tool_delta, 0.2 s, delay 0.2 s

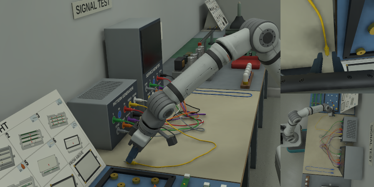R -70 602 1103, -47 86 20, -40 -1 -92, 23. Camera 631, -2 33 94, 100 7 0

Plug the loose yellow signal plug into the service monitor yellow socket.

R506500510500500500500
